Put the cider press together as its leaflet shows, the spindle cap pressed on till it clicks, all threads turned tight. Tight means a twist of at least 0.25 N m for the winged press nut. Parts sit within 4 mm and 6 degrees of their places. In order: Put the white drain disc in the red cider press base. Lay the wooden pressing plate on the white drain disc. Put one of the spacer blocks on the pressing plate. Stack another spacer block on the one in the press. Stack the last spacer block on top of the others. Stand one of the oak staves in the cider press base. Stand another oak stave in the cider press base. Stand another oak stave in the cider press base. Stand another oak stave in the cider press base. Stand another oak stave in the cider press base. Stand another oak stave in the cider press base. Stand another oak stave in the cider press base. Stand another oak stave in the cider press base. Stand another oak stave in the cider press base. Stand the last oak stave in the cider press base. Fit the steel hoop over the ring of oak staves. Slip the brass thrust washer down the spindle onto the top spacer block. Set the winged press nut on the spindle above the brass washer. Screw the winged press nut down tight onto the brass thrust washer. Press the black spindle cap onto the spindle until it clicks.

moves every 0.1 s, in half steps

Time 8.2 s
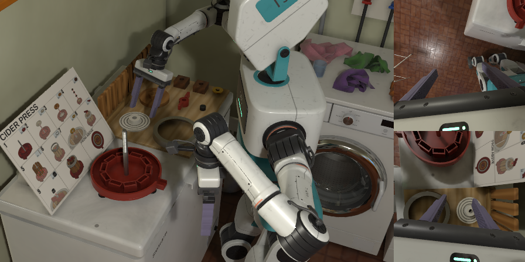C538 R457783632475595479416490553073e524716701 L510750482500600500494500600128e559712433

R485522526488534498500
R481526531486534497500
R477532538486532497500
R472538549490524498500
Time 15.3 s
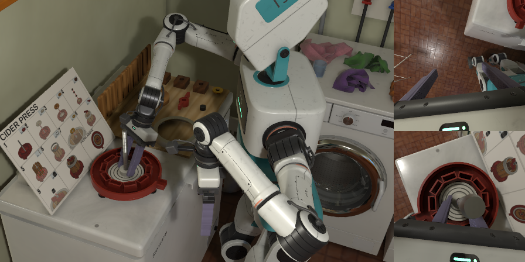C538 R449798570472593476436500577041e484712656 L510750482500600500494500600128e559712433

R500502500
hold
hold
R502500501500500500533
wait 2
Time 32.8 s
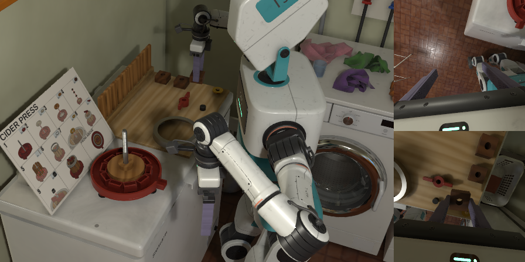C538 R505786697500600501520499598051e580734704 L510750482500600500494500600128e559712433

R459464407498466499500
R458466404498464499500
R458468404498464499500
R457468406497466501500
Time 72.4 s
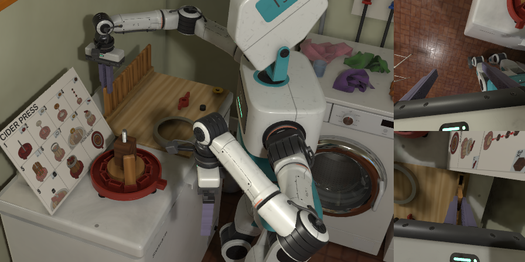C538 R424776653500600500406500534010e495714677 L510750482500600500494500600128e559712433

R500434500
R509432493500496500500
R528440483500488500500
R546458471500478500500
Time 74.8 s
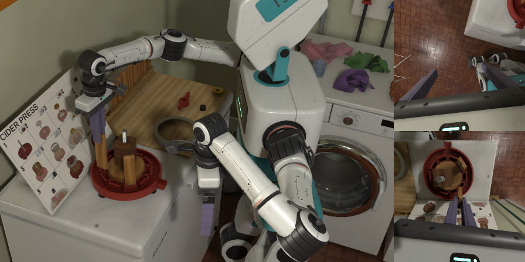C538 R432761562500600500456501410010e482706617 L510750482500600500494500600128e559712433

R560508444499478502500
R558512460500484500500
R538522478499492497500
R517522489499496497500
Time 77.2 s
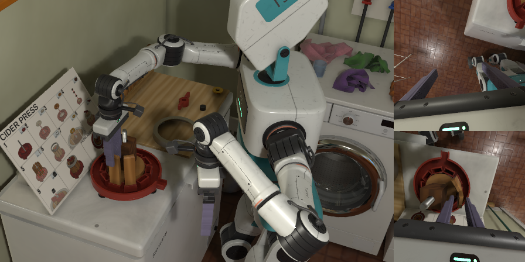C538 R443773554500600500465500406031e481712619 L510750482500600500494500600128e559712433

R500488500
R500466500
R500436500
R500412500
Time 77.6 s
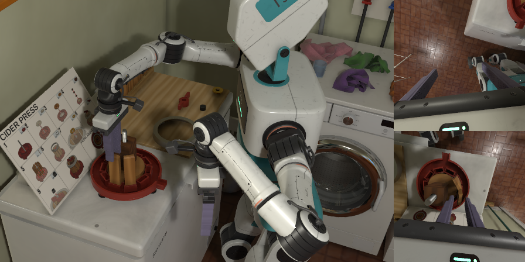C538 R443766554500600500465500406031e481708618 L510750482500600500494500600128e559712433

R500412517
R494432547
R489460577
R486486597500504500500
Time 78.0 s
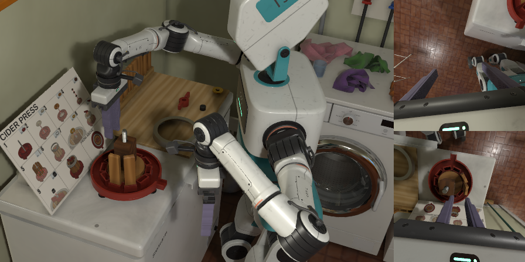C538 R441751563500600500465500406031e482701624 L510750482500600500494500600128e559712433

R485502606500512500500
R485508606501524498500e507500591
R487510598501532498500e510500579
R488508586501536498500
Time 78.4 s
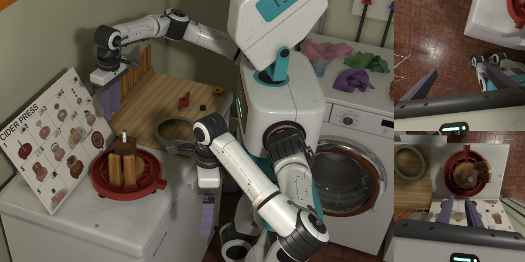C538 R438752586500600500450499413031e483702644 L510750482500600500494500600128e559712433

R490510575501538498500
R491512574500540500500
R491512574502540501500
R488510575503538499500
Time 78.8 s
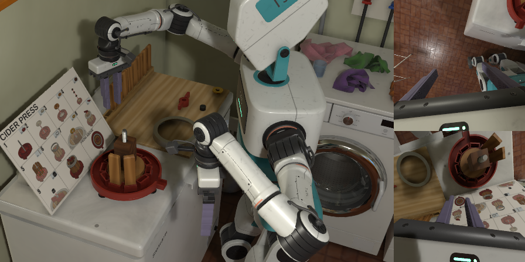C538 R436754602499600500427499431031e486703656 L510750482500600500494500600128e559712433

R489510573501538498500
R489510573500538500500
R491510574500538500500
R491510574500538500500
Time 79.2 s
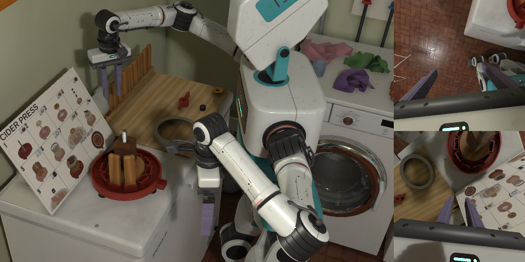C538 R434756618500600500411500455031e490705666 L510750482500600500494500600128e559712433

R491510574500538500500
R489510573500538500500
R489510573502540501500
R489510573502540501500
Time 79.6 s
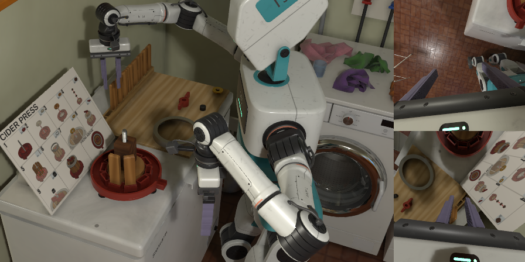C538 R431759634500600500401500483031e494707673 L510750482500600500494500600128e559712433

R491510574500538500500
R490510575500538500500
R489510573500538500500
R489510573500538500500
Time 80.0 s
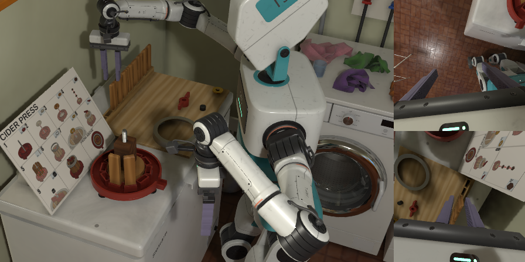C538 R429761650500600499401500513031e497709678 L510750482500600500494500600128e559712433

R491520567502534501500e511502515
R493536557502528501500
R494552536500520500500
R498568516
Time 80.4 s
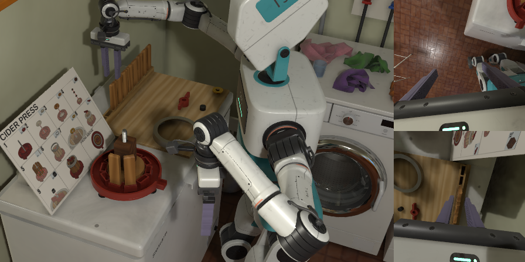C538 R428768662500600499406500534031e499712681 L510750482500600500494500600128e559712433

R499568504
R500552500
R500532500
hold
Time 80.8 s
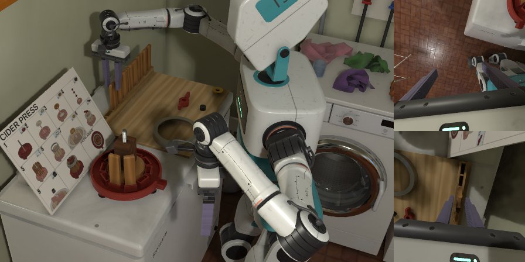C538 R427780663500600500406500534031e500716683 L510750482500600500494500600128e559712433

hold
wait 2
R500500500500500500468
hold
hold
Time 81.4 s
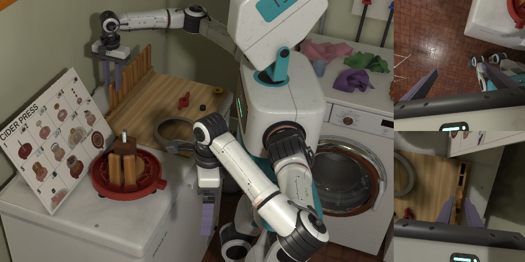C538 R427780663500600500406500534031e500716683 L510750482500600500494500600128e559712433

hold
hold
hold
R500496500
R500480500
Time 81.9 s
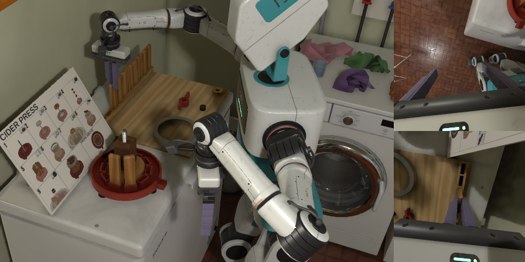C538 R427780663500600500406500534010e500716683 L510750482500600500494500600128e559712433

R499460497
R501442498
R503434499
R516436491500502500500
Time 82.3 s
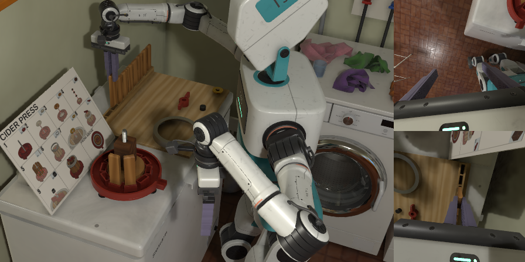C538 R428769663500600500406500534010e500712682 L510750482500600500494500600128e559712433

R532444478500504500500
R556464462500506500500
R573482445501508498500
R570492426501510498500e521492517
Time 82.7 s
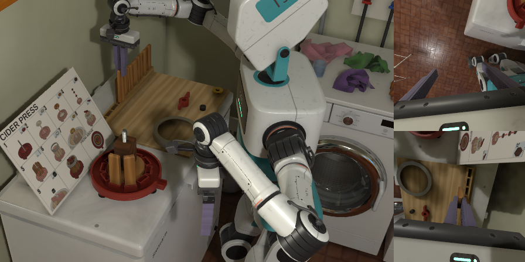C538 R439760655499600500408499538010e505709687 L510750482500600500494500600128e559712433

R556496412499510497500e503486499
R542500403499508497500
R532502396498508499500
R527502397498508499500
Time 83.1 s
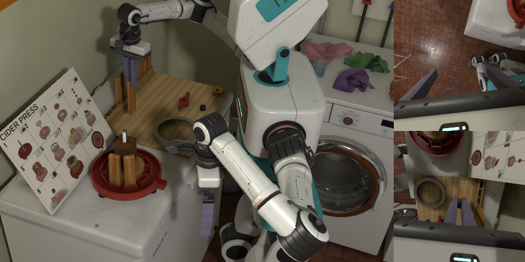C538 R448760635499600501410499544010e503707684 L510750482500600500494500600128e559712433

R527500397498508499500
R527500397498508499500
R525500396498510499500
R527500399498510499500e466482444
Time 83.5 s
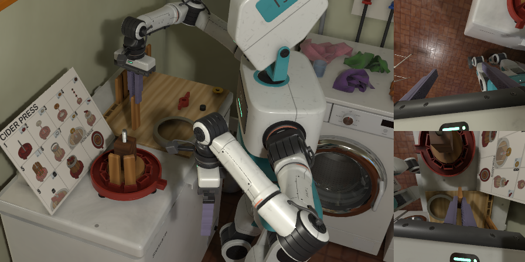C538 R454760612500600500414500550010e495705674 L510750482500600500494500600128e559712433

R528500399500508500500e469480441
R534500402500508500500e471482437
R542500403498508499500
R549500407497508501500
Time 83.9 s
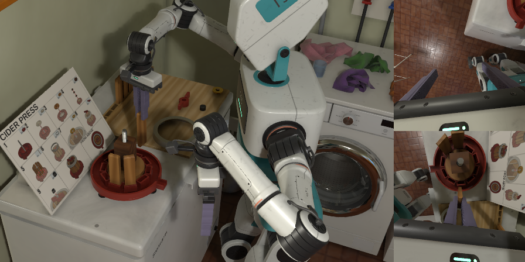C538 R462760591500600501417500556010e489701660 L510750482500600500494500600128e559712433

R549500412498508499500
R530502411498508499500
R507506410500506500500
R484508419500504500500
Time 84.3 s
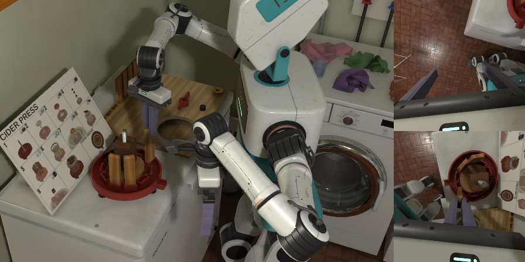C538 R469761571500600501420500561010e484699644 L510750482500600500494500600128e559712433

R472510429497504501500
R476518452497502501500
R484522475
R493516491
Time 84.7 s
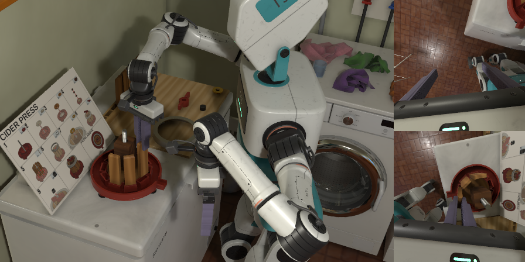C538 R464764560500600500421500562010e482701633 L510750482500600500494500600128e559712433

hold
hold
hold
R499510502
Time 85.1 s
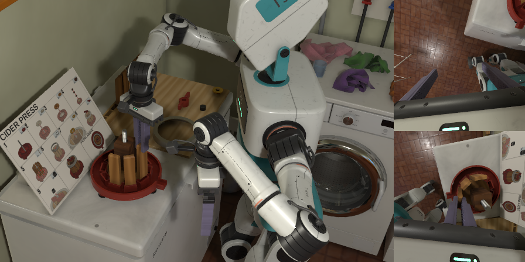C538 R464765560500600500421500562010e482701633 L510750482500600500494500600128e559712433

R499520502
R499526502
R500526500
R500526500
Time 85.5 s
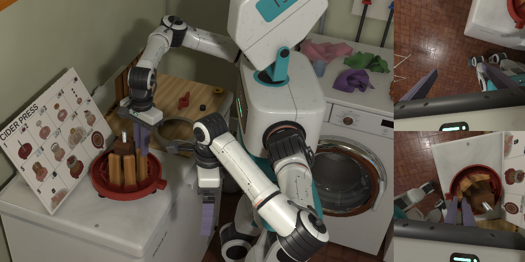C538 R464770560500600500421500562010e482704633 L510750482500600500494500600128e559712433

R500524500
R500514500
hold
hold
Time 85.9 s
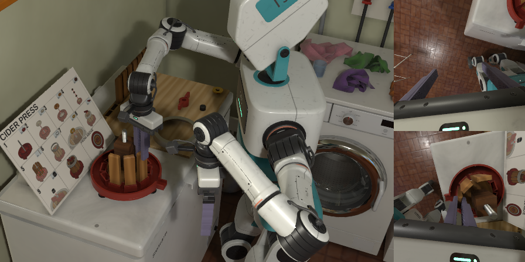C538 R464773560500600500421500562010e481705633 L510750482500600500494500600128e559712433

R500500500502500501521
hold
hold
hold
